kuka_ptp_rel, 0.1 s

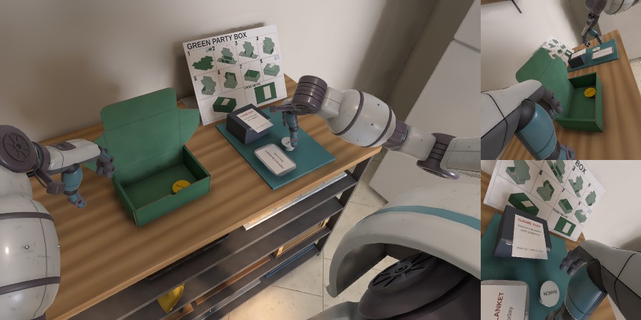R joints 41 39 -40 114 13 -107 64, 627 -263 946, -10 -13 -99, 85 -52 -2, 92, tips 21 2 153, 30 114 155, 6 114 154. L joints 31 51 -6 102 82 -81 -37, 626 384 1047, 5 -8 -100, -57 81 -9, 71, tips 21 -12 153, 30 -104 154, 5 -104 154. Torso joints 555. Base. Camera 64 425 1650, 54 -46 -71, -57 -82 9

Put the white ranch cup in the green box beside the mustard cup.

R: PTP_REL {A1 -0.02, A2 0.01, A3 0.00, A4 -0.06, A5 -0.01, A6 0.09, A7 0.00}
R: GRIP(91.8)
L: GRIP(71.7)
